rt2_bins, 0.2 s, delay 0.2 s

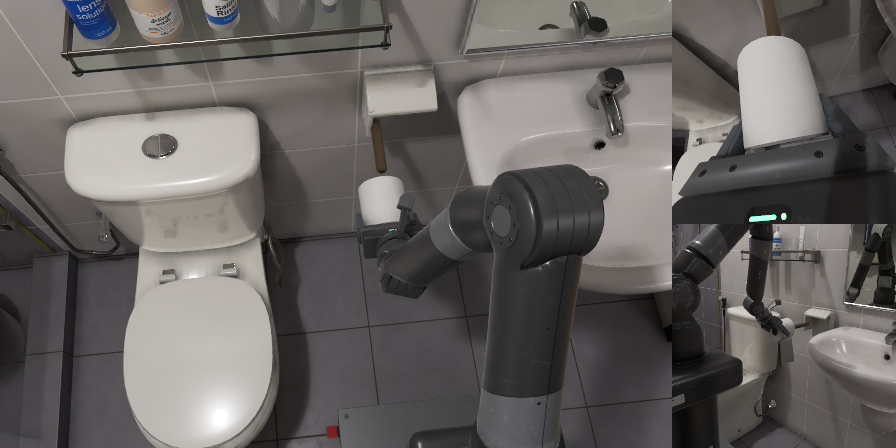R 123 -528 332, 0 -75 -66, -100 -1 1, 89. Camera 261 -33 1511, -3 -38 -92, -99 10 -1

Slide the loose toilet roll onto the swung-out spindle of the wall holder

0 128 128 128 128 128 128 57
